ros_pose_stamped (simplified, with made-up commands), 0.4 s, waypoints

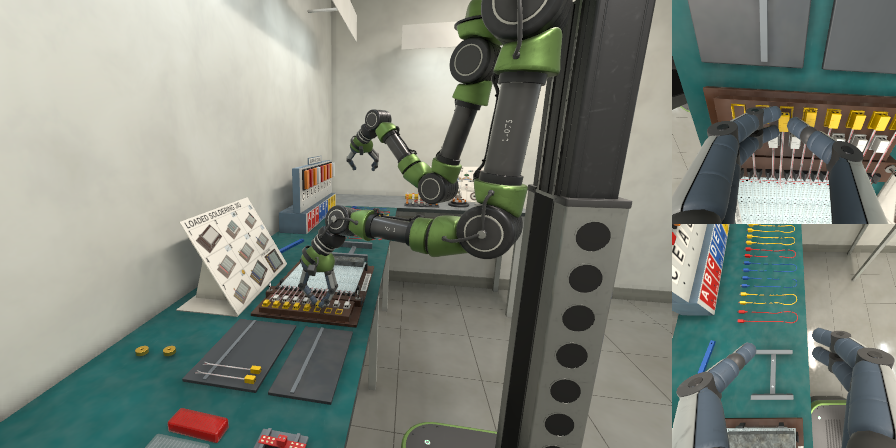R 446 -562 370, -1 -63 -78, -100 -7 7, 62, tips 0 -40 146, 12 39 146, -12 39 147. L 482 64 57, 0 0 -100, 100 -4 0, 7, tips 0 12 145, 12 -12 146, -12 -12 146. Base. Camera 258 905 481, 20 -95 -24, -98 -20 0
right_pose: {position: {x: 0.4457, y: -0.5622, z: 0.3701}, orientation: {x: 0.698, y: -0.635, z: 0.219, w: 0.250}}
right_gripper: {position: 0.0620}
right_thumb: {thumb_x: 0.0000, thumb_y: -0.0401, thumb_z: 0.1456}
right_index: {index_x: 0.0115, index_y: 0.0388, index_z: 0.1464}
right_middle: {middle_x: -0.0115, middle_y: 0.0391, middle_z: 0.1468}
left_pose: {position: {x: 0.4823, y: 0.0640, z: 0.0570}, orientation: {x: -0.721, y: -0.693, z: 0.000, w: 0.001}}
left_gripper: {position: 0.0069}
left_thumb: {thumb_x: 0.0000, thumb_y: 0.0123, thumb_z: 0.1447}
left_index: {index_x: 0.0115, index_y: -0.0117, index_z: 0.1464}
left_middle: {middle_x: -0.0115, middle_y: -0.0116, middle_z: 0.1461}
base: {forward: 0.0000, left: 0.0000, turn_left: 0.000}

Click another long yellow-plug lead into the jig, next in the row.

right_pose: {position: {x: 0.4456, y: -0.5620, z: 0.3701}, orientation: {x: 0.698, y: -0.635, z: 0.219, w: 0.250}}
right_gripper: {position: 0.0622}
right_thumb: {thumb_x: 0.0000, thumb_y: -0.0404, thumb_z: 0.1451}
right_index: {index_x: 0.0115, index_y: 0.0392, index_z: 0.1464}
left_pose: {position: {x: 0.4857, y: 0.0633, z: 0.0528}, orientation: {x: -0.721, y: -0.693, z: 0.001, w: 0.000}}
left_gripper: {position: 0.0000}
left_thumb: {thumb_x: 0.0000, thumb_y: 0.0036, thumb_z: 0.1409}
left_index: {index_x: 0.0115, index_y: -0.0042, index_z: 0.1435}
left_middle: {middle_x: -0.0115, middle_y: -0.0043, middle_z: 0.1433}
base: {forward: -0.0001, left: 0.0000, turn_left: 0.000}
